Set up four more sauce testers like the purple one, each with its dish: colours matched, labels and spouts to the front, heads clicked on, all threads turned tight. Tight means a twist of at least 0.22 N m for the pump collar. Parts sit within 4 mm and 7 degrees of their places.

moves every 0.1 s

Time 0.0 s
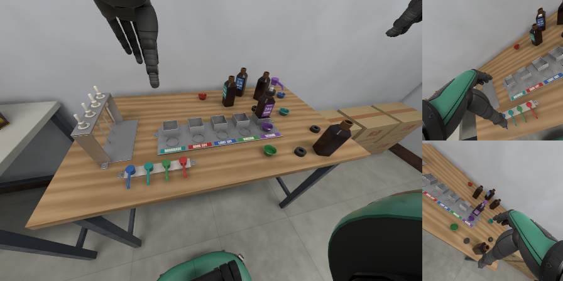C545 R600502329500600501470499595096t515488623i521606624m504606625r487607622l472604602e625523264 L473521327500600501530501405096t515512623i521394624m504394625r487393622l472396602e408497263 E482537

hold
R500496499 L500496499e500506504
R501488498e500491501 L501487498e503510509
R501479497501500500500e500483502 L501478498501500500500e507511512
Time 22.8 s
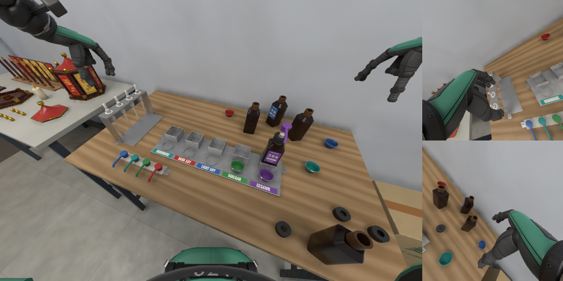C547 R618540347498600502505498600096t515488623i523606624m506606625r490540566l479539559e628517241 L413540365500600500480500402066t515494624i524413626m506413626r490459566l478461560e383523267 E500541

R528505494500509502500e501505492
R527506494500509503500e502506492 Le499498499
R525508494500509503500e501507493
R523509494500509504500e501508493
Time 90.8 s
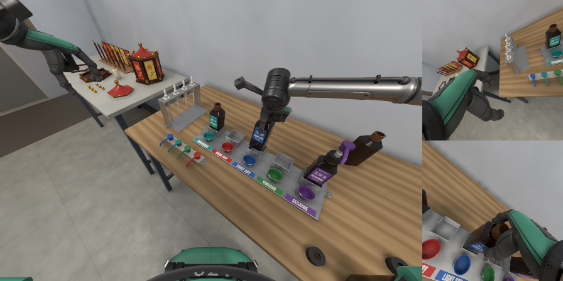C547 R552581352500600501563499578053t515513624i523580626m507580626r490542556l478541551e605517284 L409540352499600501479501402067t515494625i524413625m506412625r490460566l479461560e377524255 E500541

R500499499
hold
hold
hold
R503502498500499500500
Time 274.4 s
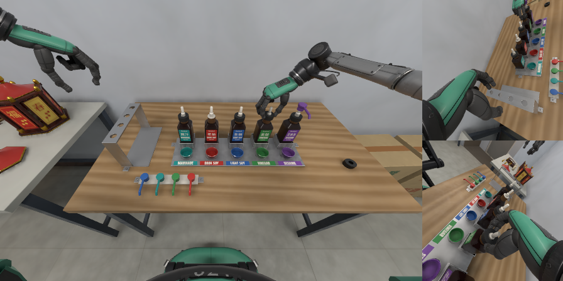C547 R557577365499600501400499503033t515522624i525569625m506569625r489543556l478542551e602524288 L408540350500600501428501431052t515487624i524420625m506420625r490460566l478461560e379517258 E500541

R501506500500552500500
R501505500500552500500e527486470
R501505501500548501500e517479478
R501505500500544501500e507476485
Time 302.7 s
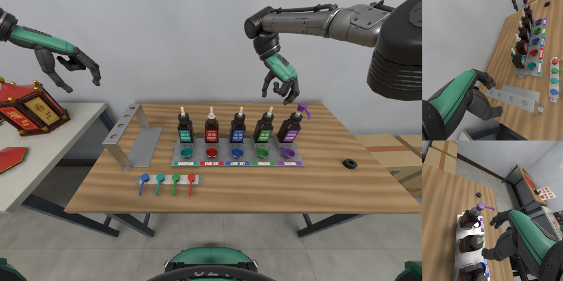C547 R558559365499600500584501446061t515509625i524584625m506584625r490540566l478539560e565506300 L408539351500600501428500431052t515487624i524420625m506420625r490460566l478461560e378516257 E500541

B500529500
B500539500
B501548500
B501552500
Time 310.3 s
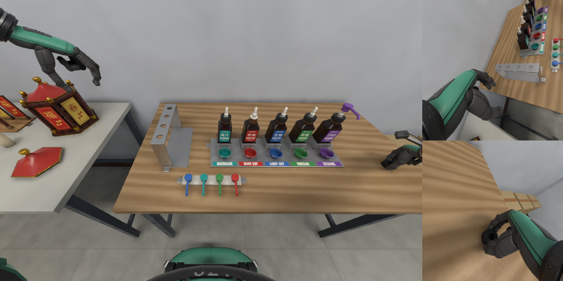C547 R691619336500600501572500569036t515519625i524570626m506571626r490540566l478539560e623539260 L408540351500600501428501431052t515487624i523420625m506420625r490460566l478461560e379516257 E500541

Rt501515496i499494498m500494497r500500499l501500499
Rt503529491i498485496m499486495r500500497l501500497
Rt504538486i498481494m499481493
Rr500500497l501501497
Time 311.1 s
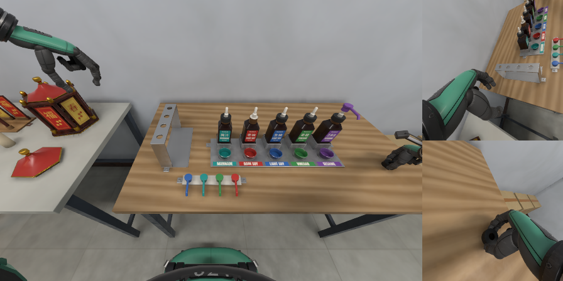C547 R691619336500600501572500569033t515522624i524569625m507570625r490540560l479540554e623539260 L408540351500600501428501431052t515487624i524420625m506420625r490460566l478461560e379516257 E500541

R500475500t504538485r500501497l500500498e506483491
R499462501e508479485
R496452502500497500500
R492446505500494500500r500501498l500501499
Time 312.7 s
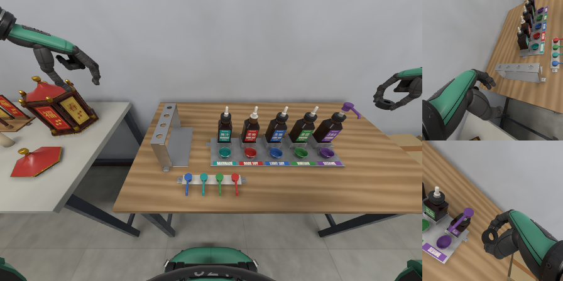C547 R647558358500600500482500598033t515522624i524569625m507570625r489542556l478542551e624520257 L408539350500600501428501431052t515487624i523420625m506420625r490460566l478461560e379515257 E500541

R446485515500468501500
R445487514500468501500
R444488513500468500500e484493526
R444490511500469500500e483492526
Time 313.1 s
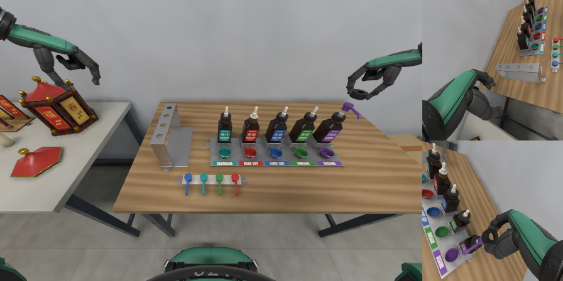C547 R627553363500600500445500584033t515522624i524569625m507570625r489542556l478542551e619517267 L408539350500600501428501431052t515487624i523420625m506420625r490460566l478461560e379515257 E500541

R443490509500469501500e481493527
R443492507500469501500e479495528
R443493505500469500500
R443494504500469500500
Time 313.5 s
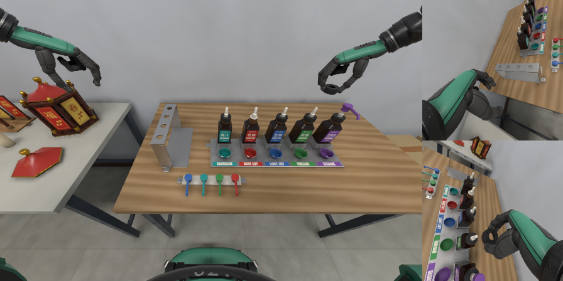C546 R601550367500600501412500547033t515522624i524569625m507570625r489542556l478542551e611515278 L408540351500600501428501431052t515487624i524420625m506420625r490460566l478461560e379515257 E500541

R442495503499470500500
R442497501499471501500
R441498499500471501500e469497526
R442501498500471500500e466496524
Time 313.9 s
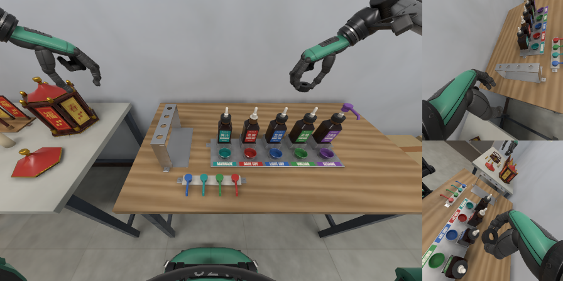C546 R577549368500600500400500506033t515522624i524569625m507570625r489542556l478542551e599515289 L408540351500600501428501431052t515487624i524420625m506420625r490460566l478461560e379515257 E500541

R442503497500471500500
R443509496500472500500
R447515495500474501500
R453523494499477500500
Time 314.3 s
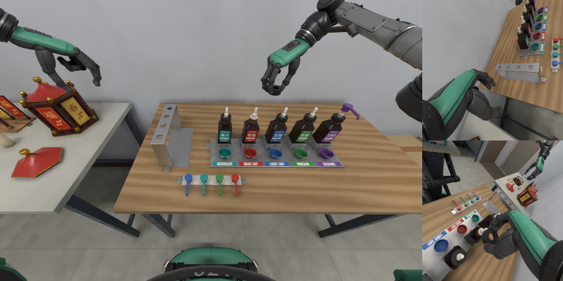C546 R554552366500600500406500467033t515522624i524569625m507570625r489542556l478542551e584516297 L408540351500600501428501431052t515487624i524420625m506420625r490460566l478461560e379515257 E500541

R466526495499483500500
R480525497500491500500
R493518499
R499509500500499500500
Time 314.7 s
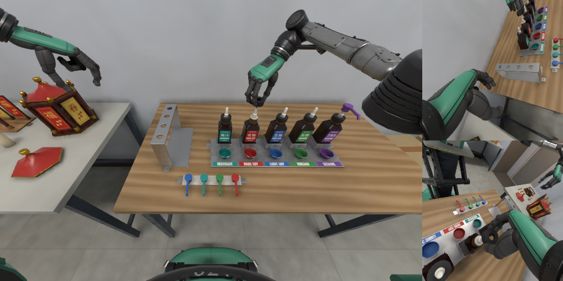C547 R544562365500600500412500452033t515522624i524569625m507570625r489542556l478542551e579521300 L408540351500600501428501431052t515487624i524420625m506420625r490460566l478461560e379515257 E500541

R500502500
hold
hold
hold
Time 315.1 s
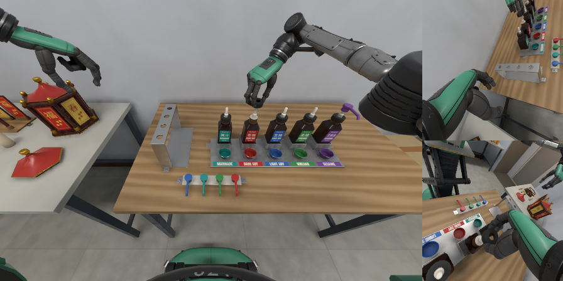C546 R543563365500600500413500452033t515522624i524569625m507570625r489542556l478542551e578521300 L408540351500600501428501431052t515487624i523420625m506420625r490460566l478461560e379515257 E500541

hold
R501501499e504497497
R502503498
R501509498
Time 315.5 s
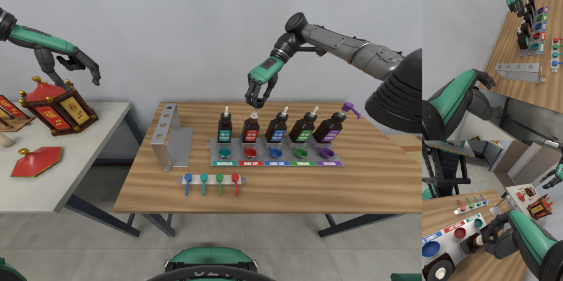C547 R544563364500600500412500452033t515522624i524569625m507570625r489542556l478542551e579520300 L408540350500600501428501431052t515487624i523420625m506420625r490460566l478461560e379515257 E500541

R500516499
R500523500
R500525500
R500521500
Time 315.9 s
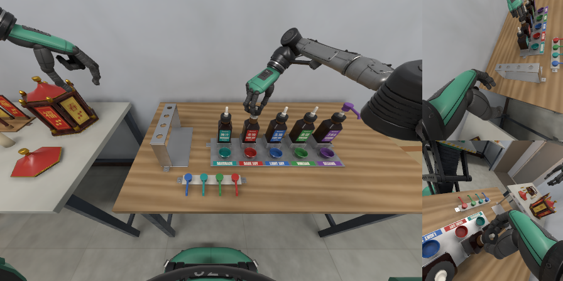C547 R544572365500600499412500452033t515522624i524569625m507570625r489542556l478542551e580524300 L408539350500600501428501431052t515487624i523420625m506420625r490460566l478461560e379515257 E500541

R500516499
R500512499
R500511500
R500507500
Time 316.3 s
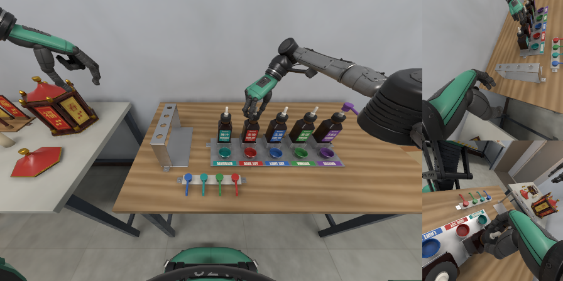C547 R544577365500600500412500452033t515522624i524569625m507570625r489542556l478542551e580527300 L408539350500600501428501431052t515487624i524420625m506420625r490460566l478461560e379515257 E500541

hold
hold
R501498500501500500500
R501494500
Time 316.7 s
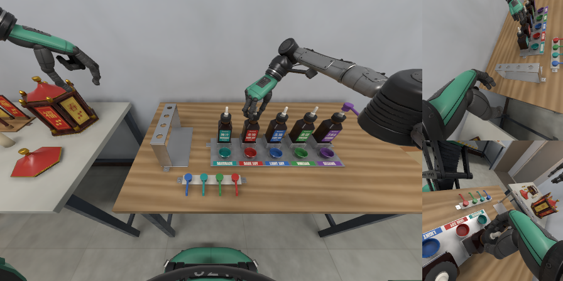C547 R544577365500600500412500452033t515522624i524569625m507570625r489542556l478542551e581527300 L408540350500600501428501431052t515487624i523420625m506420625r490460566l478461560e379515257 E500541

R501493500
R500493500
hold
hold
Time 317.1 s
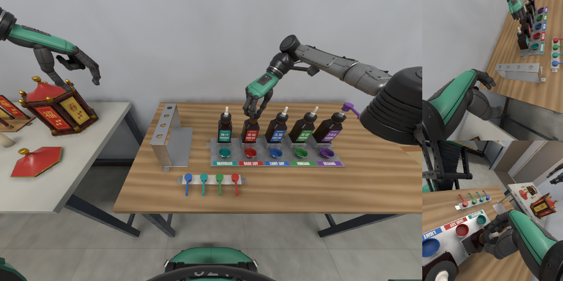C547 R544575365500600501412500452033t515522624i524569625m507570625r489542556l478542551e581526300 L408539350500600501428501431052t515487624i524420625m506420625r490460566l478461560e379515257 E500541

hold
hold
hold
hold
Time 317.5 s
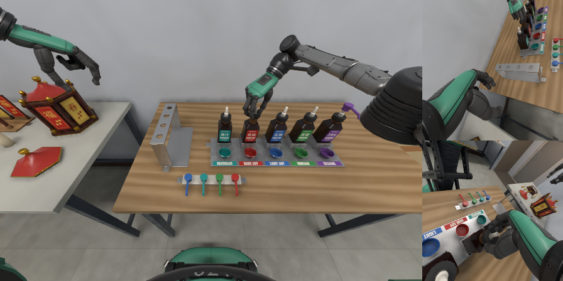C547 R544575365500600501412500452033t515522624i524569625m507570625r489542556l478542551e581526299 L408540350500600501428501431052t515487624i523420625m506420625r490460566l478461560e379515257 E500541

R500500499
R499502499
R500506499
R500509499e500500500
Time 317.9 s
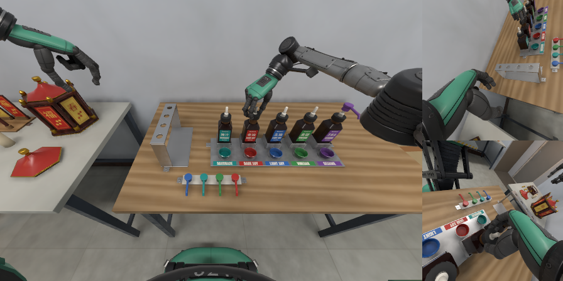C547 R544577364500600501413500452033t515522624i524569625m507570625r489542556l478542551e581526299 L408540350500600501428501431052t515487624i523420625m506420625r490460566l478461560e379515257 E500541

R500507500
R500504500
hold
hold
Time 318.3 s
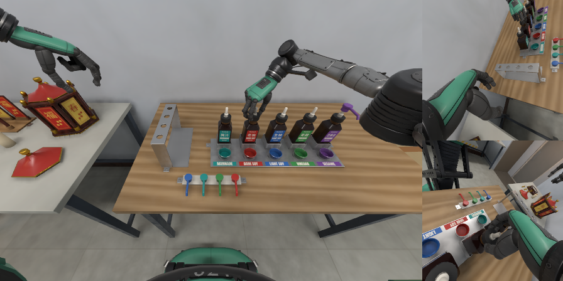C546 R544578365500600501412500452033t515522624i524569625m507570625r489542556l478542551e581526300 L408540351500600501428501431052t515487624i524420625m506420625r490460566l478461560e379515257 E500541

R500504500499511500500
R500504500499525500500
R501504500500540500500
R501504500500550500500e552492470
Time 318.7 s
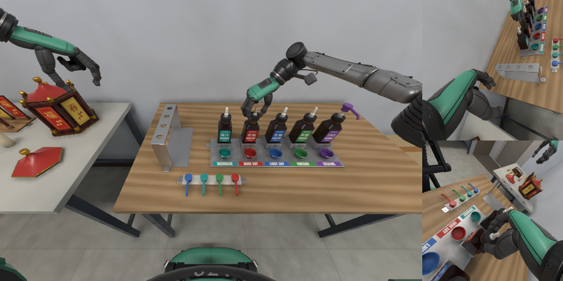C546 R544578365500600500401500489033t515522624i524569625m507570625r489542556l478542551e592526295 L408540351501600501428501431052t515487624i524420625m506420625r490460566l478461560e379515257 E500541

R501504501500555500500e547487467
R501504501500556500500e537482469
R501503500500551501500e525479476
R501503500500546501500
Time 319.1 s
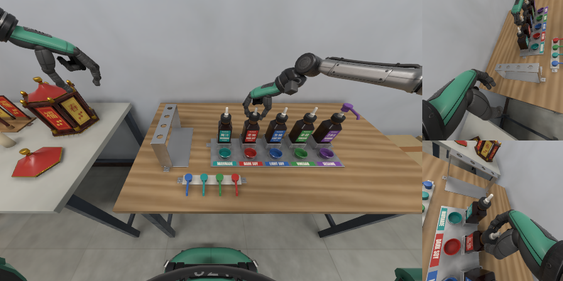C546 R544578365499600500419499558033t515522624i524569625m507570625r489542556l478542551e607519283 L408540351501600501428501431052t515487624i523420625m506420625r490460566l478461560e379515257 E500541

R501503501500542500500
R501503500500541500500e498473494
R501503500500540500500e495481499
R501503500499541500500t505538486i498481494m498480492r500501500e496497503
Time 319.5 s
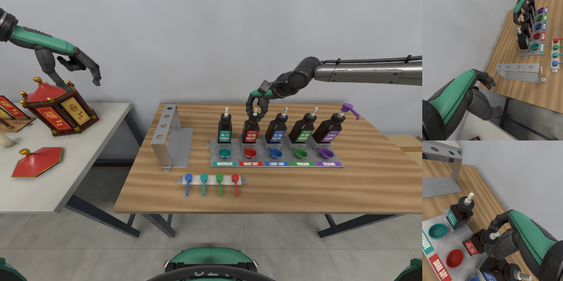C546 R544578365499600501463499593033t515522624i524569625m507570625r489542556l478542551e608510280 L408540351500600501428501431052t515487624i524420625m506420625r490460566l478461560e379515257 E500541

R501503500499546500500
R501503500500551499500
R501502500500554499500
R501502500500556499500
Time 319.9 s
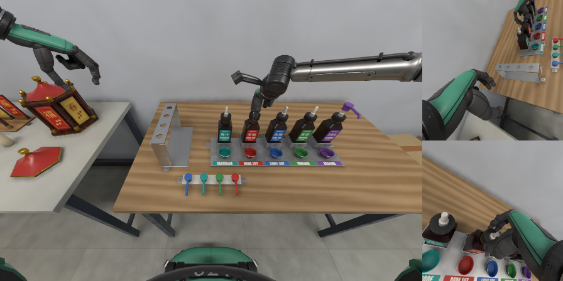C547 R544577365498600501532500595033t516522624i524569625m504569625r490543556l478542551e601508285 L408539350500600501428501431052t515487624i523420625m506420625r490460566l478461560e379515257 E500541

R502502500499557500500
R502501500499557499500e455499526
R501501500499557499500
R501502499500557499500e452507522
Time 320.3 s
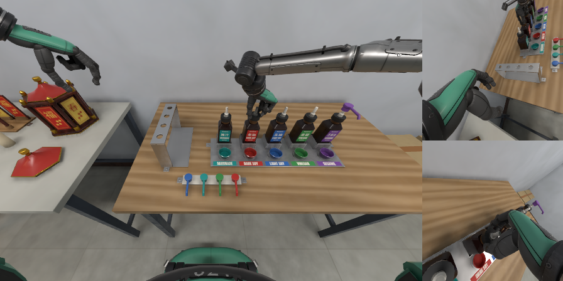C547 R544578365499600501590501544033t516521624i524568625m504569625r490543556l478542551e585508295 L409540351500600501428501431052t515487624i524420625m506420625r490460566l478461560e379515257 E500541

R501501499500557500500t502538486m501482493
R501501499499557500500e455517516
R500501499499556500500
R499501499499552499500
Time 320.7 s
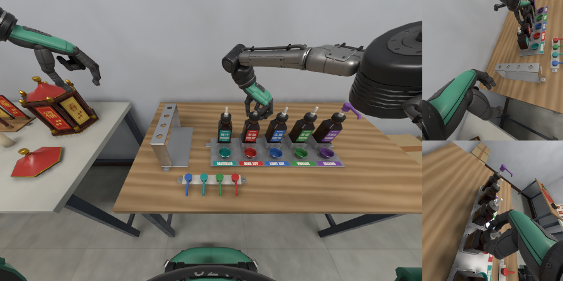C547 R544578365499600501594501467033t515521624i524568625m505570625r490543556l478542551e567514302 L408540350500600501428501431052t515487624i523420625m506420625r490460566l478461560e379515257 E500541

R500501498499543500500
R500501498500531500500e473513503
R501501499500517500500
hold
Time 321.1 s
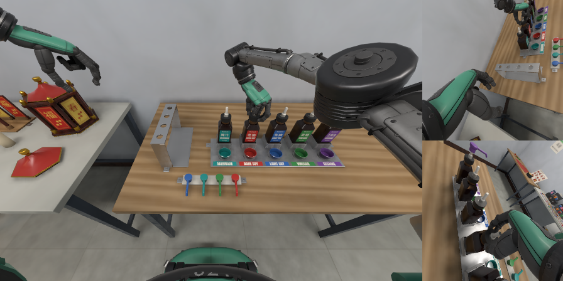C547 R544578364500600501576501435033t515521624i524568625m505570625r490543556l478542551e556521303 L408540351500600501428501431052t515487624i523420625m506420625r490460566l478461560e379515257 E500541

hold
R500501500500500500500
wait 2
Rt501526493i498487496m500487495
R501501500500499500500t500506499i500497499m500497499
R501501500500498500500t500499500i500501500m500501500
R500501500500496500500i500502500m500502500
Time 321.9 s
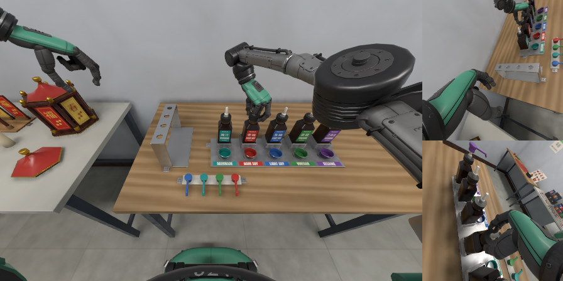C547 R544578365500600501576501435036t515519624i524569625m505570625r490543556l478542551e555521303 L408540351500600501428501431052t515487624i523420625m506420625r490460566l478461560e379515257 E500541

R500500500500487501500t500500499i500502500m500502500
R500500500500475501500t500499500i500503500m500503500e520481497
R501499499500461500500t499495500i500506500m500506500r500499502l500499501
R501499499500451500500t499496500m501505500r500500504l501498505
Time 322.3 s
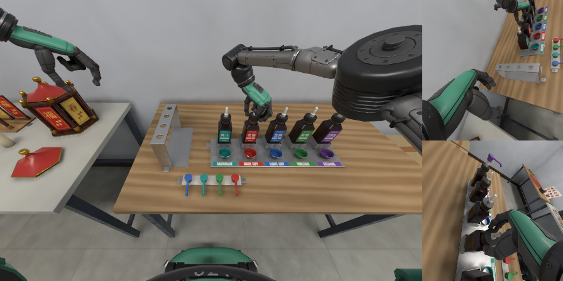C547 R544579365499600501593501463042t515517624i524573625m505574625r490543556l478541551e563515302 L408540351500600501428501431052t515487624i524420625m506420625r490460566l478461560e379515257 E500541

R500499499500446500500t500499500i499503500r500499505l500499504
R499500499500445500500t500501500m501500500r501497505l501498504e538475485
R499500499500445500500t500502500r500498504l501499504
R500500499500445500500r500498503l501499504
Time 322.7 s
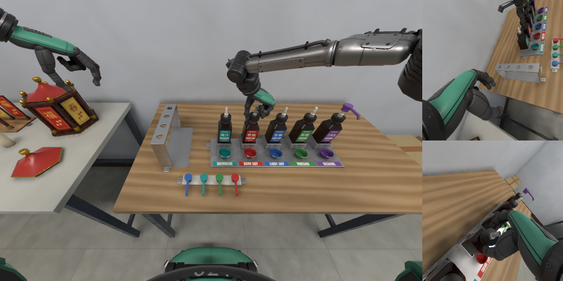C547 R544579365500600500592500538046t515516624i524576625m506577625r490540563l479539557e578505297 L408540351501600501428501431052t515487624i524420625m506420625r490460566l478461560e379515257 E500541

R500500499500445501500r500500502e545491477
R500500499500445501500r500500502
R499500499500445501500
R499500500500445500500
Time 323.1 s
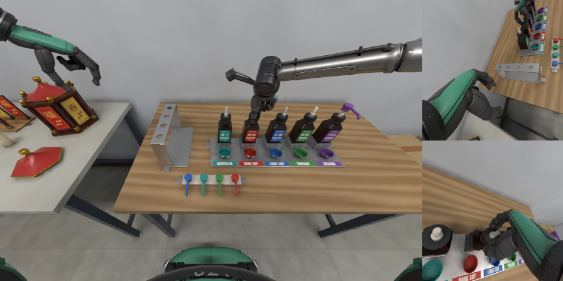C547 R544578364499600500538500592045t515516624i524576625m506577625r490540565l479539559e596504287 L408540351501600501428501431052t515487624i524420625m506420625r490460566l478461560e379515257 E500541

R500500500501447501500
R501500500501450501500
R501500500500455501500
R500500501500458501500
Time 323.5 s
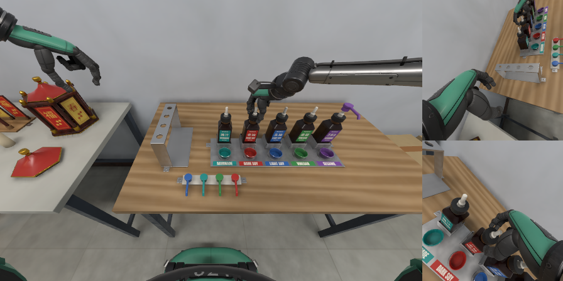C547 R544578364500600500468500595045t515516624i524576625m506577625r490540566l479539559e608510280 L408540351500600501428501431052t515487624i523420625m506420625r490460566l478461560e379515257 E500541

R500500501500460501500e508524499 Le500500501
R500500501500459501500e504534504
R501501501500457500500e498541509
R501501500500453500500
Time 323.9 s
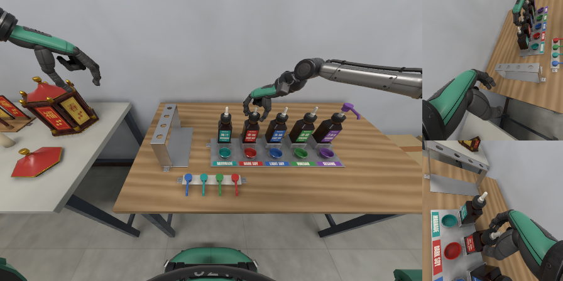C547 R544578365500600500422499562045t515516624i524576625m506577625r490540566l479539559e609522281 L408540351500600501428501431052t515487624i524420625m506420625r490460566l478461560e379515257 E500541

R500501500500449500500
R499499501500445501500
R499500500500444501500
R499500500501449500500
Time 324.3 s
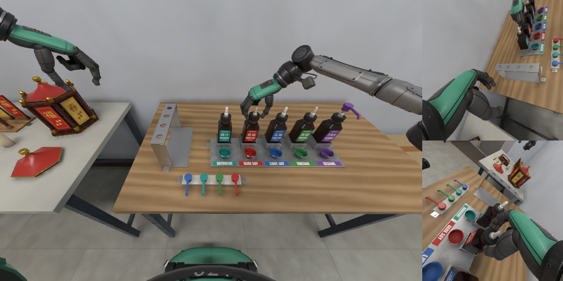C547 R544578365499600500400499493045t515516624i524576625m506577625r490540566l479539559e596530292 L408540351500600501428501431052t515487624i524420625m506420625r490460566l478461560e379515257 E500541

R499500500501459500500
R500500500500472499500
R501499499500486498500
R501499500
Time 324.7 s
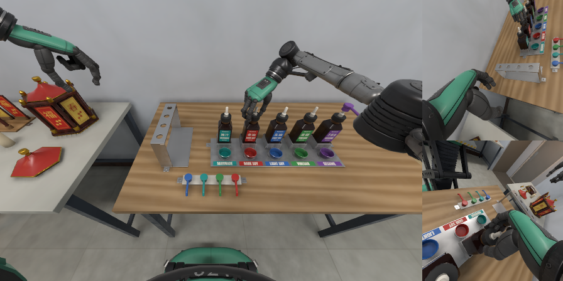C547 R544578364498600500412499452045t515516624i524576625m506577625r490540566l479539559e581530299 L408540351500600501428501431052t515487624i524420625m506420625r490460566l478461560e379515257 E500541

Re498495501
R500500500500500500500
hold
hold
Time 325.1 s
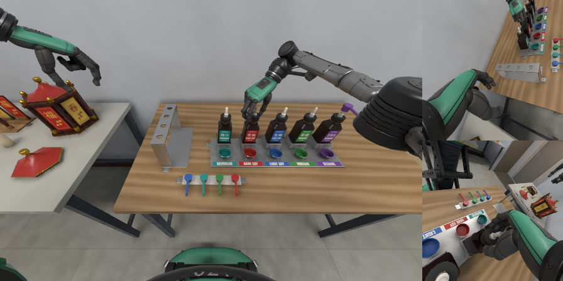C547 R544579365499600500413499452045t515516624i524576625m506577625r490540566l479539559e581530300 L408540351500600501428501431052t515487624i523420625m506420625r490460566l478461560e379516257 E500541

hold
Rt500502500i500498500m500498500
R501500500500501500500t500508500i500493500m500492500
R501500500500502500500t500509500i500492500
R500500499500502500500t501509499i500497500m500497499l500501500
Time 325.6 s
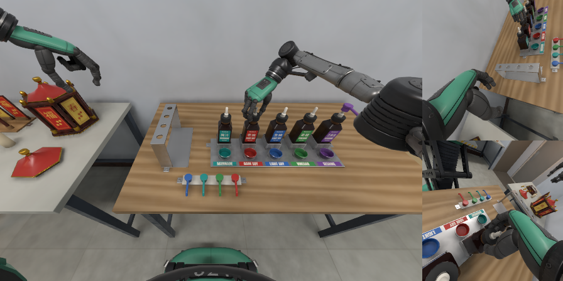C547 R544579365499600500412499453037t515520625i524572625m506572626r490540566l479539559e581530299 L408540351500600501428501431052t515487624i524420625m506420625r490460566l478461560e379516257 E500541

R500500499500502500500t502522494i499492498m500492497r500501498l500501498
R500500500500504500500t504536487i498485495m500485494r500500497l501500497
R500500500500513500500t504536487i498483495m499484494r500500497l501500497
R500500500500524500500t504537486i498479494m499480493r500500497
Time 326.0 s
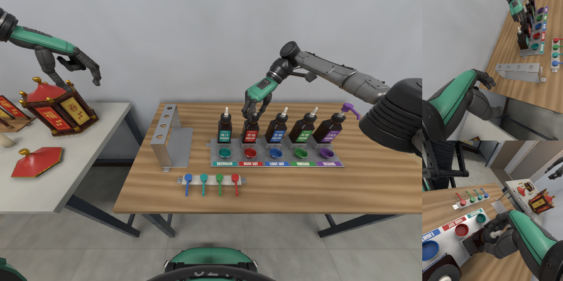C547 R544579365499600500408499460034t515523624i524572625m506572625r490540563l479539556e585530298 L408540351500600501428501431052t515487624i523420625m506420625r490460566l478461560e379515257 E500541

R501500499500538500500r500500497l500500498
R501500499500548500500r500500497l500500498e549495471
R500500499500554500500t505538485r500500497l500501498
R500500499500555500500
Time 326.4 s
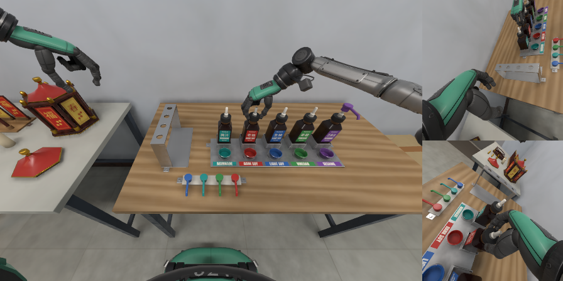C546 R544579365500600500402500521033t514523624i525571625m506571625r490540559l479540554e603528287 L408540351500600501428501431052t515487624i524420625m506420625r490460566l478461560e379516257 E500541

R500500499500552501500r500501498l500501498e527484475
R500500499501547501500
R500500499500545500500
R500500500500544500500r500501499l500501499
